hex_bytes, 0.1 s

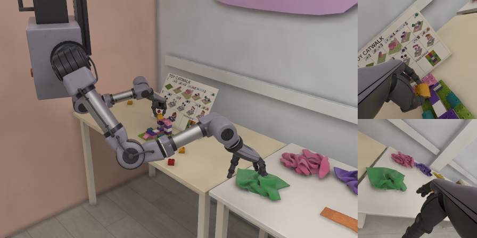R 245 714 1116, 0 100 0, 95 0 33, 96, tips 15 -12 123, 26 105 124, 5 106 125, -16 106 122, -40 102 103. L -103 804 1853, 1 100 0, -78 1 -63, 13, tips 13 -26 124, 22 -65 125, 5 -45 63, -12 -42 56, -28 -40 51. Base. Camera 910, 0 41 91, 100 -1 0

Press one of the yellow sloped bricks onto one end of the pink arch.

80080080080080080000080080080080080080080080080080080080080080080086E78B8087FD7F8732FFF800800800800800800800800800800800800800800800800800800
